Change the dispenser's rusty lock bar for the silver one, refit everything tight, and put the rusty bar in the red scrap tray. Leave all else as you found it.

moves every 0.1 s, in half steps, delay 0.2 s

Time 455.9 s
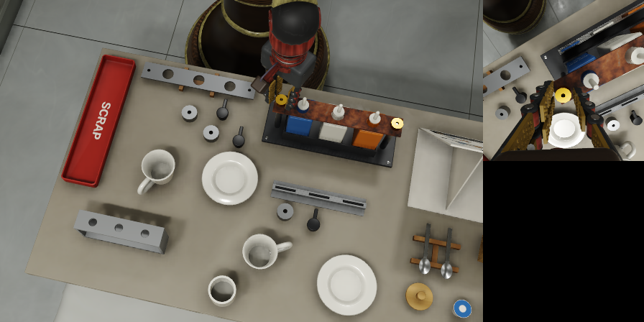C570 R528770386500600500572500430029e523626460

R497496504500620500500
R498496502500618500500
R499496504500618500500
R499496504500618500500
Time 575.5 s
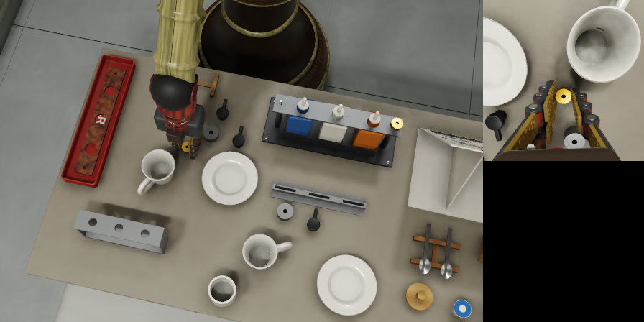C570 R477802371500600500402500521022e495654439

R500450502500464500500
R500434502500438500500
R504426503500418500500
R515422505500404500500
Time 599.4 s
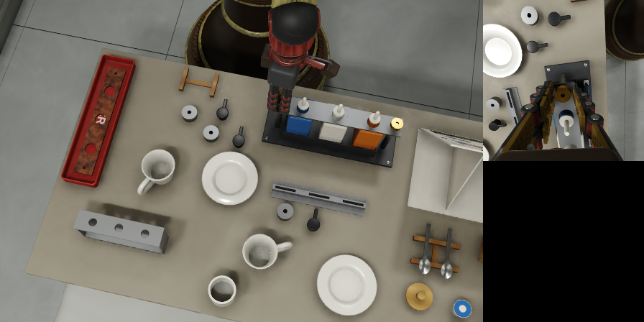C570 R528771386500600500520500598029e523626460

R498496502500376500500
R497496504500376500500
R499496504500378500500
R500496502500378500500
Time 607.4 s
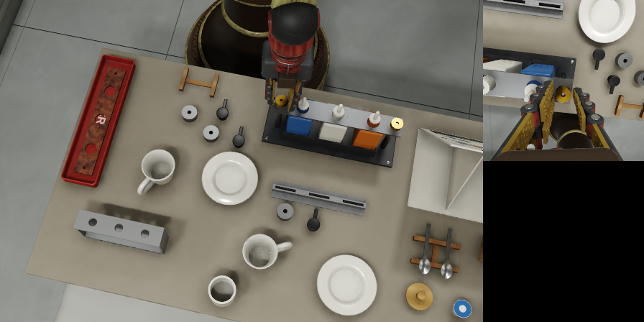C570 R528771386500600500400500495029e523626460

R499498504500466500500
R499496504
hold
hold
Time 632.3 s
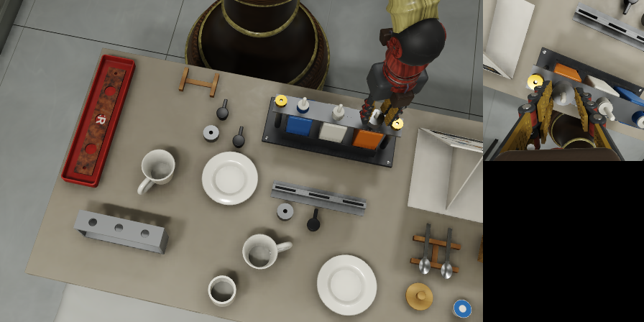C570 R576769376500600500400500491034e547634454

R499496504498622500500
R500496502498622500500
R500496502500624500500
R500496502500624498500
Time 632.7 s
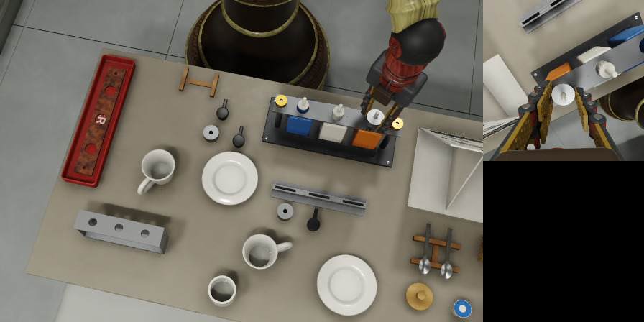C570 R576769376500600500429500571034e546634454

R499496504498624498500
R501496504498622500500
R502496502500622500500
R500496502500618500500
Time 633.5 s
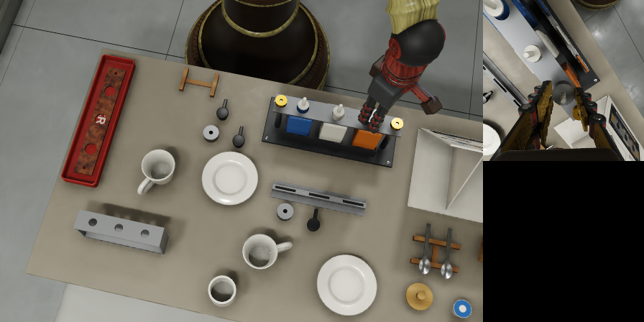C570 R576769376500600500576500565034e546635454

R500494502500502500500
hold
hold
R499498504500494500500
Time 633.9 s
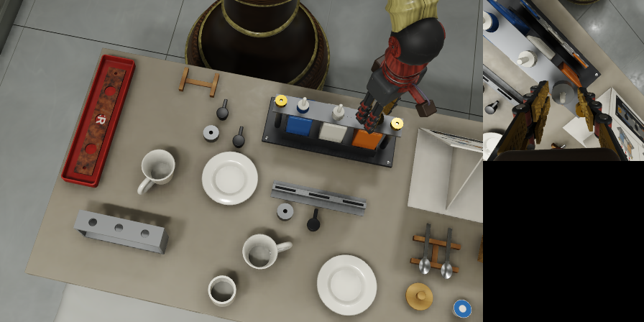C570 R576769376500600500582500557043e546634454

R499496504500468500500
R499496504500436500500
R499496504500406500500
R499496504500386500500
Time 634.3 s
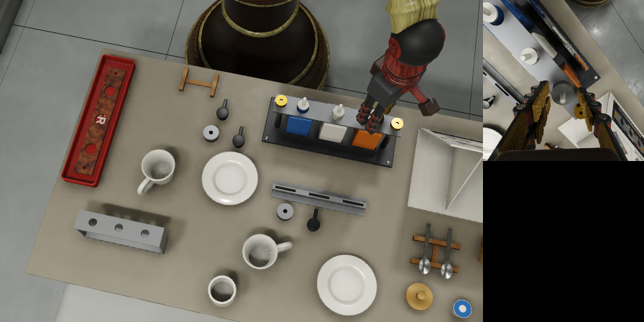C570 R576769376500600500573500568043e546635454

R499496504498378500500
R499496504498376500500
R497496504500376502500
R498496502500376502500
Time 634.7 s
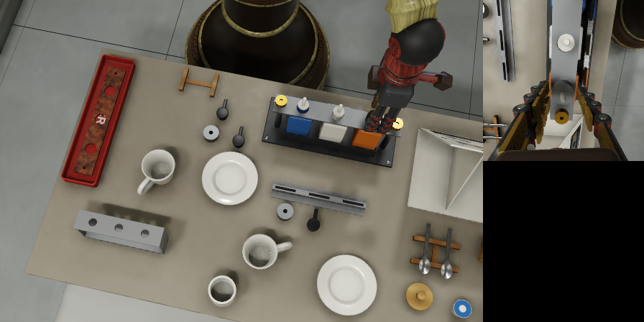C570 R576769376500600500490500599043e546634454

R500496502500376500500
R500496502500376500500
R498496502500376500500
R498496502500376500500
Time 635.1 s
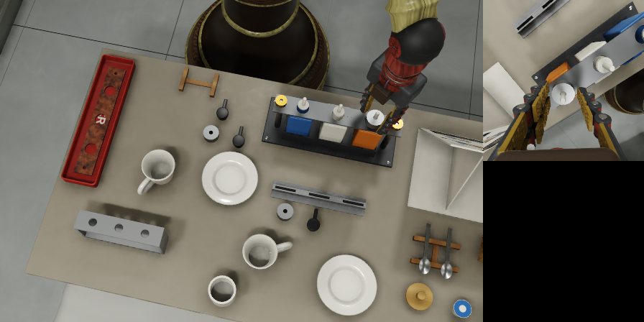C570 R576769376500600500423500563043e546634454

R499496504500376500500
R500496502500376502500
R500496502500376502500
R500496502500376500500
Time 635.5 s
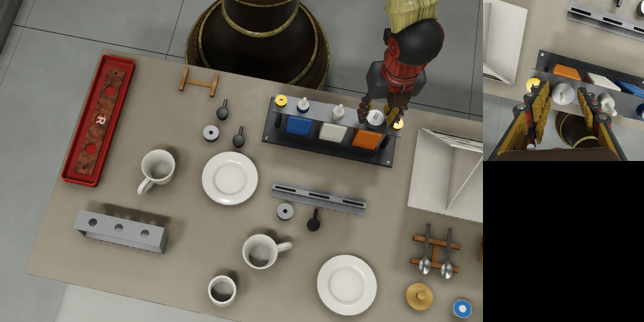C570 R576769376500600500402500480043e546634454

R500494502500376500500
R500494502500376500500
R501496504500376500500
R501496504500376500500
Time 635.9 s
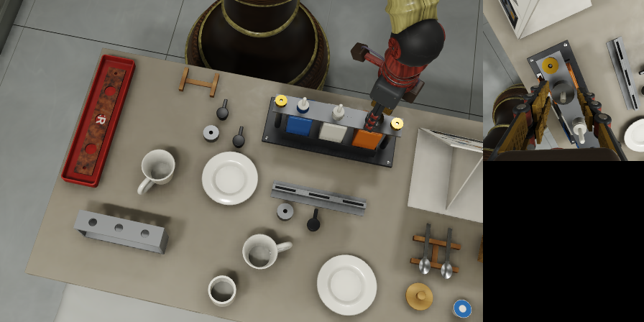C570 R576768375500600500454500411043e546635454

R501496504498376500500
R500494502498376500500
R499496504500376500500
R499496504500380500500
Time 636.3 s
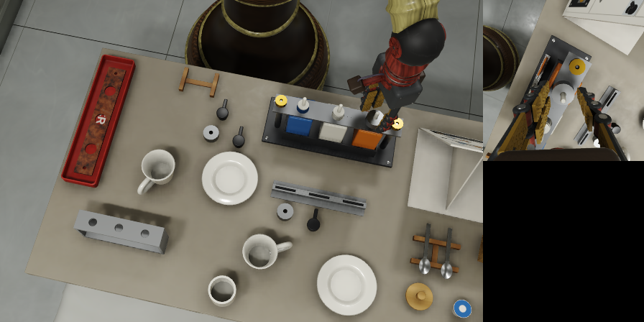C570 R576768375500600500540500409043e546634454

R499498504500404500500
R500496502500432500482
R500496502500464500500
hold
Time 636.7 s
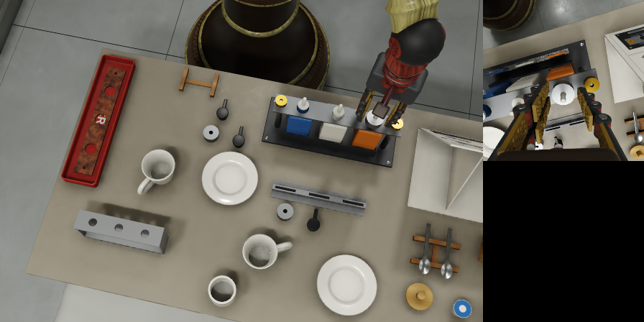C570 R576768375500600500594500466043e546635454

R499496504498498500500
hold
hold
hold
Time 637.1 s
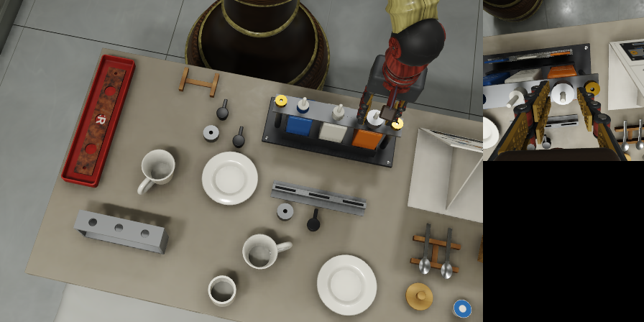C570 R576768375500600500596500472039e546635454

hold
hold
hold
hold
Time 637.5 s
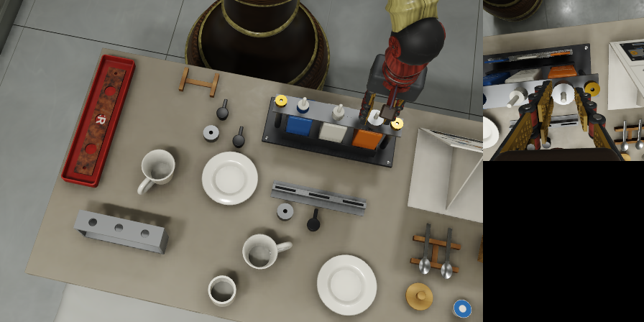C570 R576768375500600500596500472032e546634454

hold
R499496504500532500500
R499496504500568500500
R499496504500598500500
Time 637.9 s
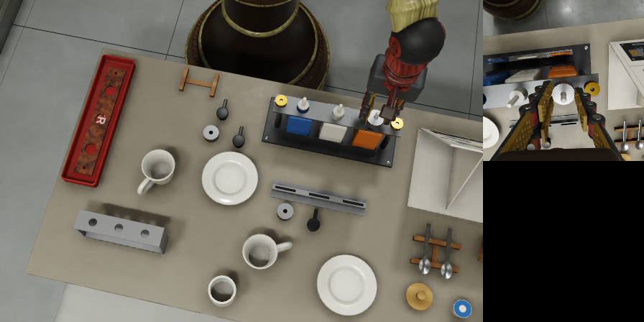C570 R576768375500600500596500471032e546634454

R500496502500614500500
R500496502500622500500
R500496502500624500500
R499496504500624498500
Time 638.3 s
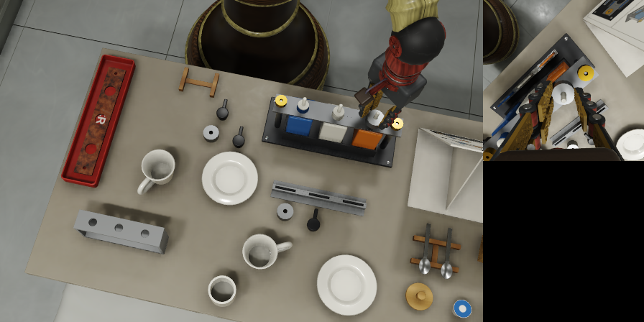C570 R576768375500600499552500415032e546634454

R499496504500624498500
R499496504500624498500
R500496502500624498500
R500496502500624498500
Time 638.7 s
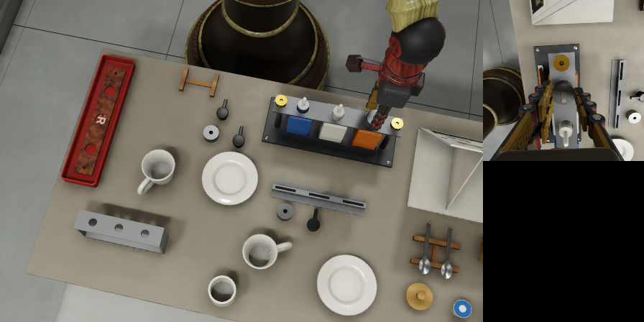C570 R576769375500600499467499406032e546634454

R500496502500624498500
R499496504500624498500
R499496504500624498500
R499496504500624498500
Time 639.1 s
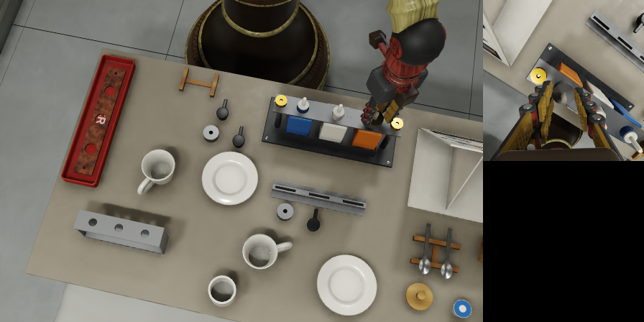C570 R576769375500600500406500467032e546635454

R499496504498624498500
R499496504498624500500
R499496504498620500500
R499496504498596498500
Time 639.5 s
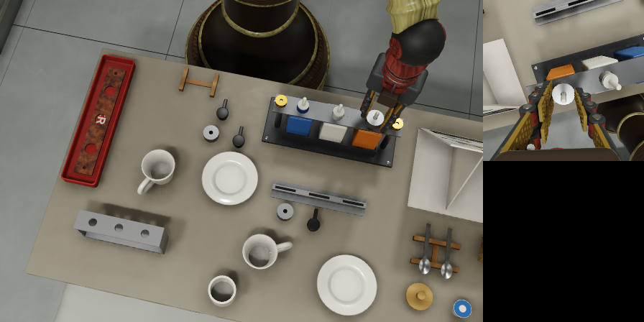C570 R576769375500600500415500552032e546635454

R499496504498572498500
R499496504498556500500
R501496504498550500500
R501496504498544500500
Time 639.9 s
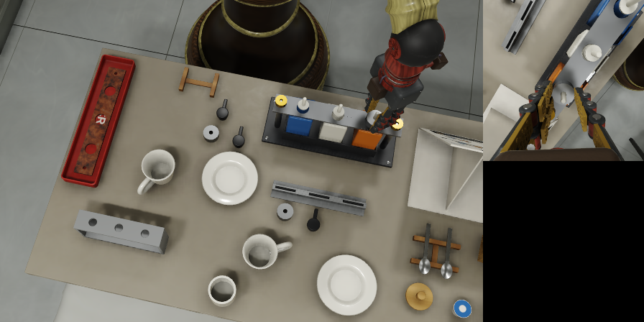C570 R576769375500600500463500593032e546635454

R501496504498540500500
R499496504500532500500
R499496504500524500500
R499496504498514500500
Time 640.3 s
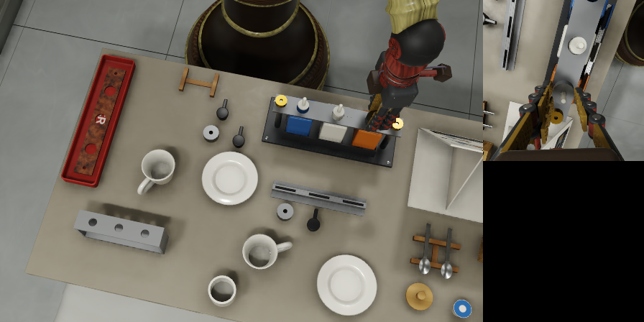C570 R576769375500600500493500600032e546635454

hold
hold
R501496504500500500512
hold
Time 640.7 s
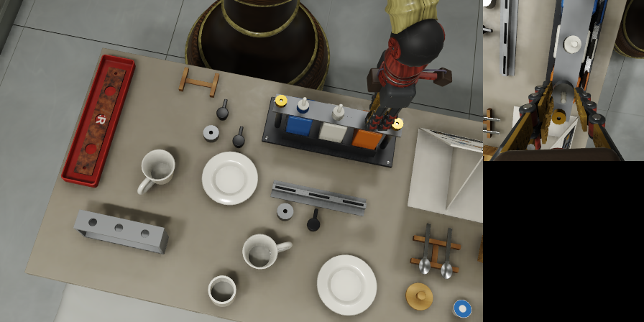C570 R576769375500600500500500600032e546635454

hold
hold
R500496502
hold
hold
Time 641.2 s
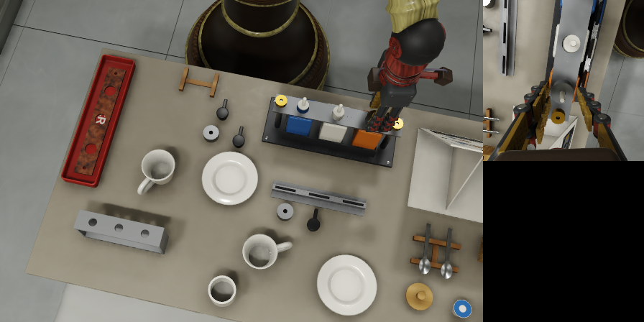C570 R576769376500600500500500600044e546635454

hold
hold
R499488504
R499478504
R500462502498498500500
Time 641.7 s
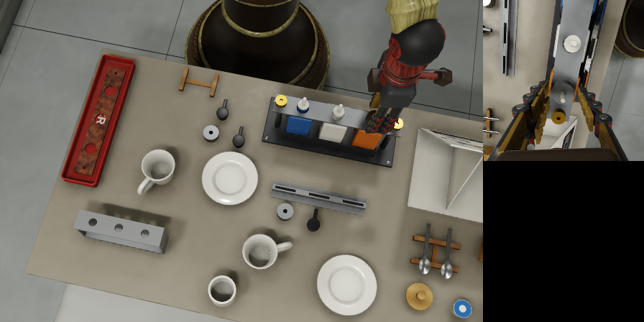C570 R576769376500600500500500600044e546635454

R498454502500492500500
R495454497500486500500
R486466491500482500500
R472480478500478500500
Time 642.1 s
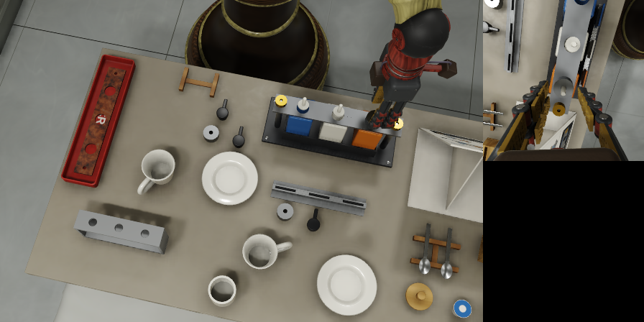C570 R576761375500600500495500600044e545631457

R458490465500476500500
R443496450500470500500
R431496439500462500500
R420496431500456502500
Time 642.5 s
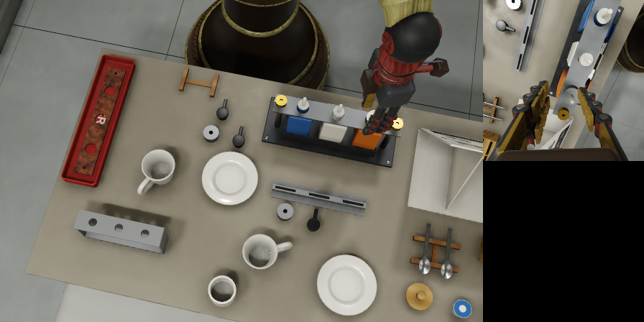C570 R570759369500600500480500598044e543631455

R413496425498452502500
R411496425498452500500
R411496423498452500503
R417500428498452502500
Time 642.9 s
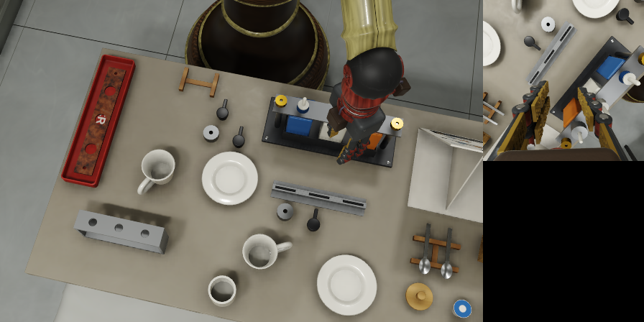C570 R551759352501600500447500585044e533639444

R423510436498452502500
R439528449498454502500
R455546462498454502500
R474570478500454502500
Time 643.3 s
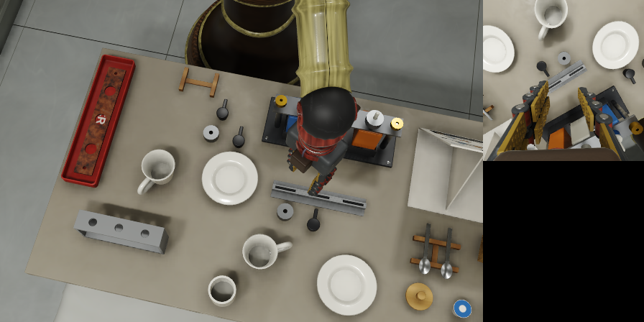C570 R536760339501600500424500565047e528647437

R487586491498456502500
R496590499498460500500
R500578502498466500500
R499562504498476500500
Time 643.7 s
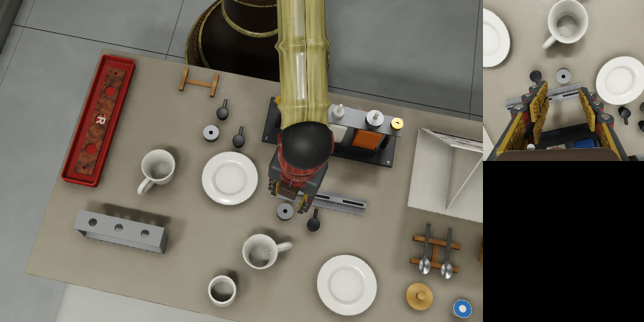C570 R531776334500600501407500537047e525658429

R501550506498484502500
R499532504
R501518504
R500506502
